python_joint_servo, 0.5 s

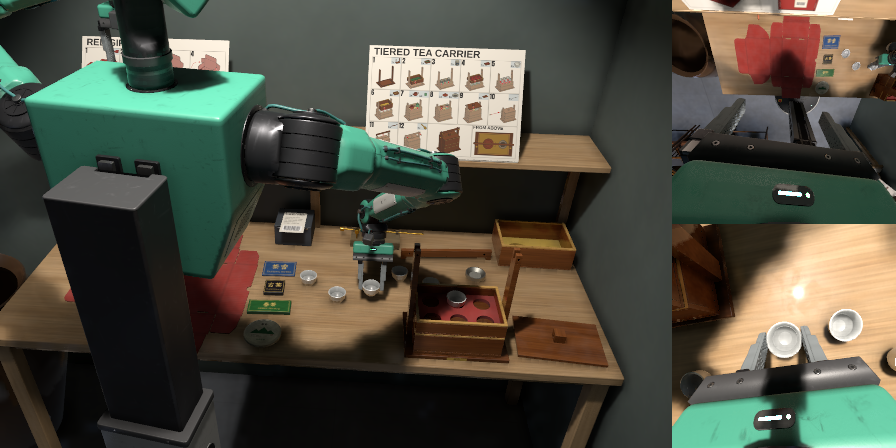R joints 60 34 -107 65 -88 73 23, 501 -310 836, -44 -6 -89, -16 99 1, 49. L joints 121 58 -89 122 -61 104 -112, 424 253 1457, 0 0 -100, 0 -100 0, 110. Torso joints 887. Base. Camera -752 -481 1868, 82 18 -55, 22 -98 1
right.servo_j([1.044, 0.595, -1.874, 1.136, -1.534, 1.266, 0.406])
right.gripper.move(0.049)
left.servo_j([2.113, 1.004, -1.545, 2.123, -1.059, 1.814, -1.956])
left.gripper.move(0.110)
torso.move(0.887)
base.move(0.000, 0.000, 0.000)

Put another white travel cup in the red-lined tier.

right.servo_j([1.192, 0.867, -1.872, 1.436, -1.542, 1.399, 0.445])
right.gripper.move(0.041)
